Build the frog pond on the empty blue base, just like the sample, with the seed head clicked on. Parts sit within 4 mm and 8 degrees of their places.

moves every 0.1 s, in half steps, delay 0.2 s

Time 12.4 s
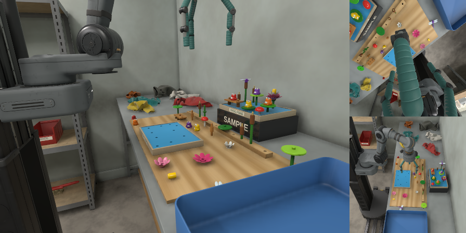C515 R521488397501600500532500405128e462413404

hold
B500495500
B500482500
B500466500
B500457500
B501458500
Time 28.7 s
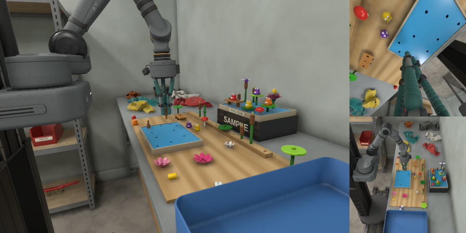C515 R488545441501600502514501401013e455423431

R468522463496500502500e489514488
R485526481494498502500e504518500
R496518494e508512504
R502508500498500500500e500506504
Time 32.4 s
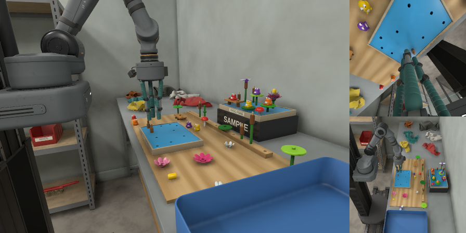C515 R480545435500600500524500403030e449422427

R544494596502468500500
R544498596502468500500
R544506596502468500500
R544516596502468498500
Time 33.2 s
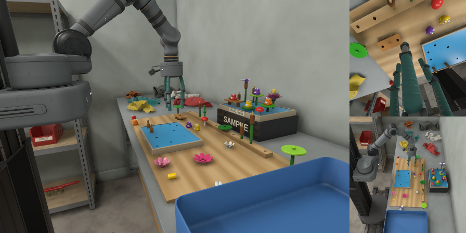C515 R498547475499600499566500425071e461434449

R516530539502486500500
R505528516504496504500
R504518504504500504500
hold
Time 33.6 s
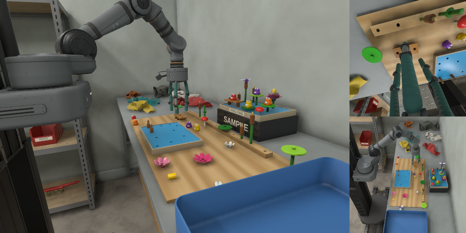C515 R503554487498600499575500434071e468443458

hold
hold
R500512500
R500522500498500498500
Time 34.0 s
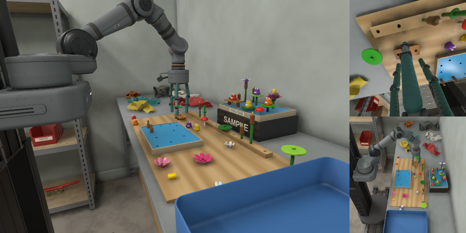C515 R503555487497600500575502434071e470445458

R498526502
R498522502
R498514500
hold
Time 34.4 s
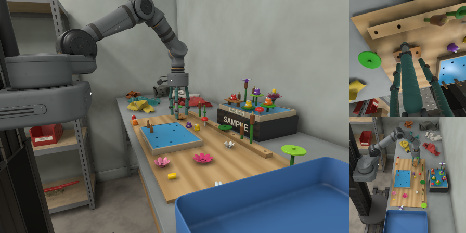C515 R503560487498600499575501434071e470447459

hold
R500498500500500500478
hold
hold
hold
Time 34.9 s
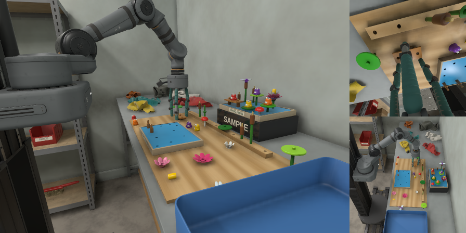C515 R503561487498600499575501434071e470448460

hold
hold
hold
R500500500500500500492
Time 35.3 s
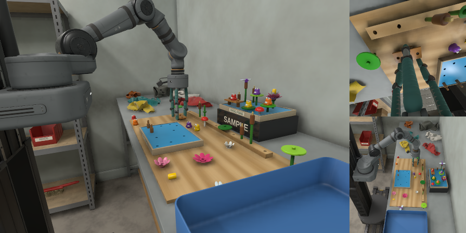C515 R503561487498600499575501434055e470448460

hold
hold
hold
hold
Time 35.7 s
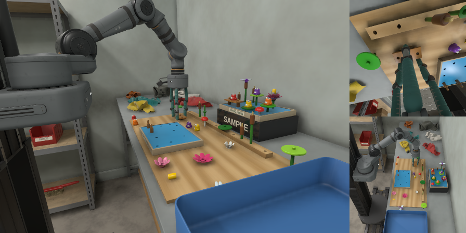C515 R503561487498600499575501434054e470448460

R500488496502500498500
R496474490502500494500e475476487
R481468469
R466470449
R459470428
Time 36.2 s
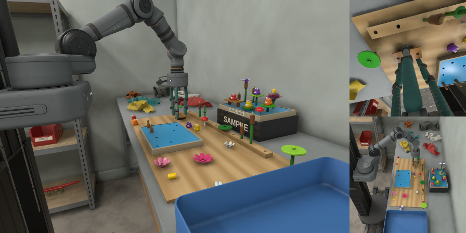C515 R503558486500600500575501434054e468446458

R453470418
R447472414
R446476412498500502504
R446480412
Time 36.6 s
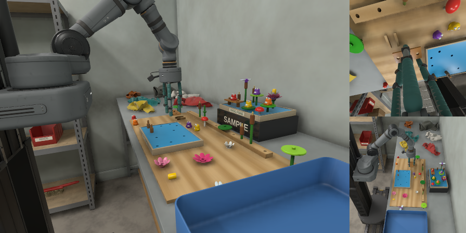C515 R495551472501600501575500434054e460435449

R448482410
R448486410
R447490414
R453494424e468484461
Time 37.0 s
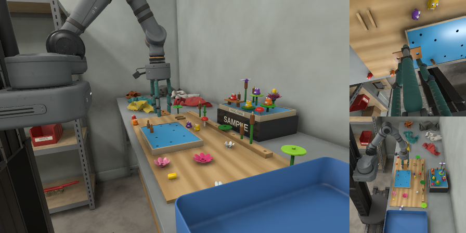C515 R483547453501600501575500434054e452425438

R463500436e471494469
R476510459e487508483
R489520482e500514496
R498516494
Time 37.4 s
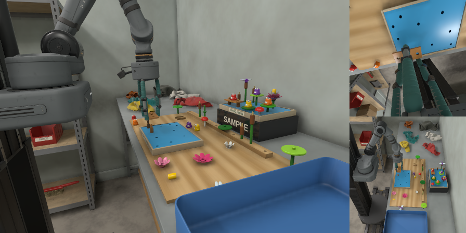C515 R473545436501600501575500434054e444420428

R502506500
hold
hold
hold
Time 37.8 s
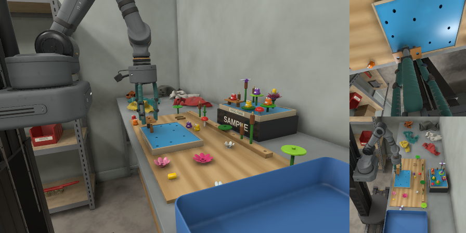C515 R472548434500600500575500434054e445422428

hold
R500502500
R500506500
R500510500
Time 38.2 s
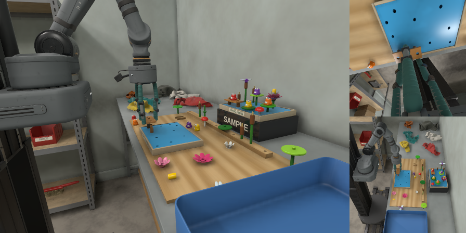C515 R472548434500600500575500434054e445422428

R500512500
R500510500
R500510500
R500510500
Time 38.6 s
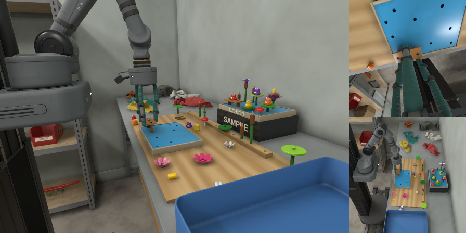C515 R472550434500600500575500434054e446423428

R500510500
R500508500
R500506500
hold
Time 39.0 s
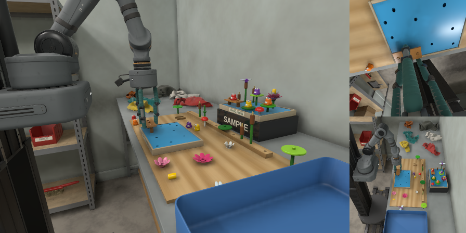C515 R472552434500600500575500434054e448425429

hold
hold
R500500500500500500510
R500500500500500500508
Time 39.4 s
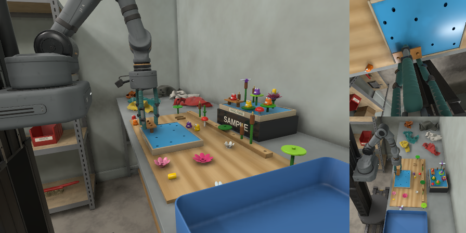C515 R472553434500600500575500434054e449425429

hold
hold
hold
hold
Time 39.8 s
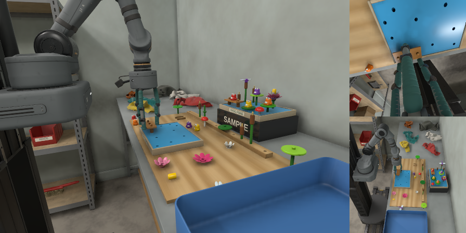C515 R472553434500600500575500434062e449425429

R500484500
R504470502500500500480
R526470509
R553478516
R581488525
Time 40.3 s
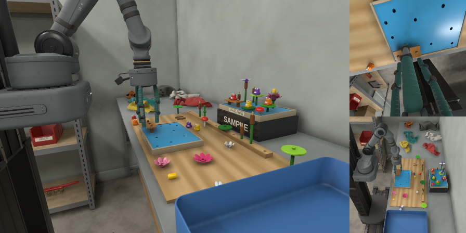C515 R472550434501600500575500434062e446423428

R595496530
R601498532
R603498532
R603500532
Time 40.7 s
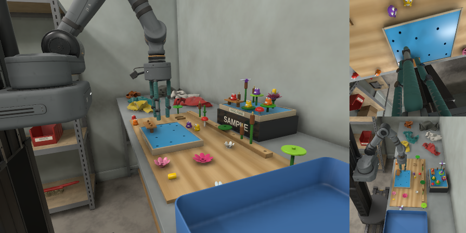C515 R488547439500600500575500434042e454425431

R601500530
R599500530e564542513
R597500530e562546513
R587504530
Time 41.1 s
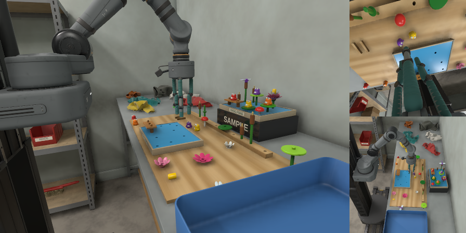C515 R510546446499600499575500434042e469432434

R571508523
R545516514
R520520507
R504514502
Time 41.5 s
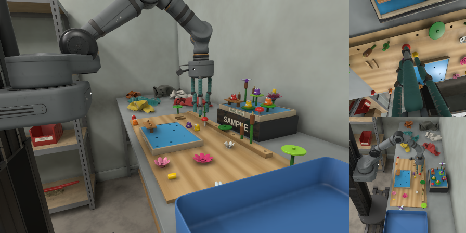C515 R528547451499600499575500434042e482441437

R502506500
hold
R500500500
R498502500
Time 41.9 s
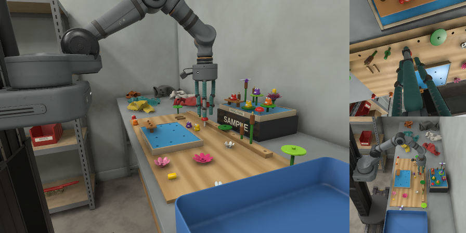C515 R531550452500600500575500434042e484444437

R498512500
R500524500
R500530502
R500526502
